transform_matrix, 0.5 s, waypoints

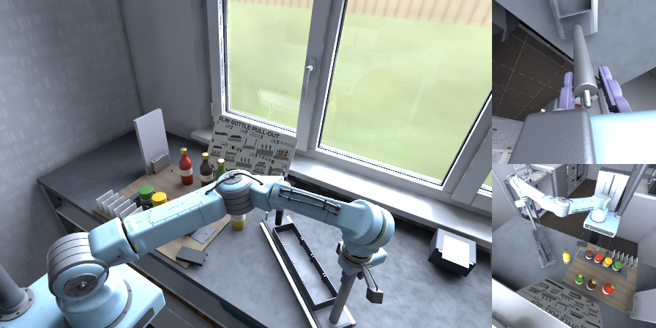R 399 -531 253, 1 -1 -100, 80 -60 1, 34. Base. Camera -80 -539 886, 69 43 -58, 54 -84 1
matrix: 0.596 0.803 0.006 0.399 0.803 -0.596 -0.008 -0.531 -0.003 0.010 -1.000 0.253; gripper: 0.034
base: 0.000 0.000 0.000

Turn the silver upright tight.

matrix: -0.216 0.976 0.001 0.395 0.976 0.216 0.002 -0.543 0.001 0.001 -1.000 0.252
